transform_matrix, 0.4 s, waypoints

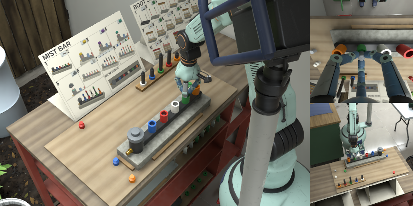R 374 -107 133, -1 0 -100, 50 87 0, 13, tips 0 -15 146, 13 8 146, -12 7 146. Base. Camera -176 682 1082, 46 -51 -73, -74 -67 0
matrix: -0.866 0.500 -0.008 0.374 0.500 0.866 0.003 -0.107 0.008 -0.002 -1.000 0.133; gripper: 0.013; thumb: 0.000 -0.015 0.146; index: 0.013 0.008 0.146; middle: -0.012 0.007 0.146
base: 0.000 0.000 0.000

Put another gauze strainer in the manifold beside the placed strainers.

matrix: -0.866 0.500 -0.007 0.374 0.500 0.866 0.002 -0.107 0.007 -0.002 -1.000 0.133; gripper: 0.020; thumb: 0.000 -0.019 0.146; index: 0.017 0.010 0.146; middle: -0.016 0.009 0.146
